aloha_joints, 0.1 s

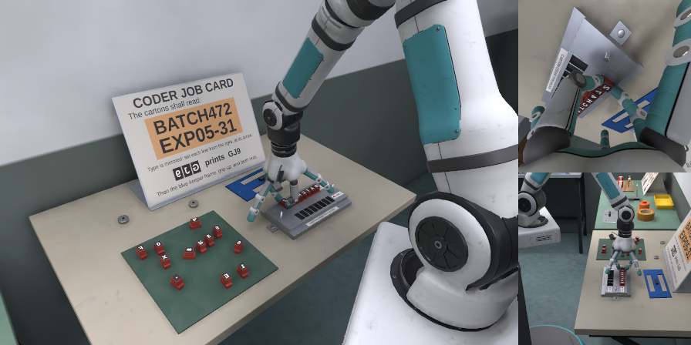R joints 36 27 120 -14 34 17, 398 -286 41, -10 -10 -99, 75 -66 -1, 85, tips 0 -17 147, 112 -36 129, 10 14 148, -69 95 129, -112 -36 129. Torso joints 701. Camera 174 427 604, 33 -77 -55, -90 -43 6
[0.627, 0.473, 2.101, -0.243, 0.602, 0.292, 0.54, 0.000, -0.017, 0.147, 0.112, -0.036, 0.129, 0.010, 0.014, 0.148, -0.069, 0.095, 0.129, -0.112, -0.036, 0.129, 0.701]

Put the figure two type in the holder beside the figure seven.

[0.687, 0.460, 2.131, -0.082, 0.532, 0.101, 0.53, 0.000, -0.016, 0.146, 0.112, -0.036, 0.129, 0.009, 0.013, 0.148, -0.069, 0.095, 0.129, -0.112, -0.036, 0.129, 0.701]
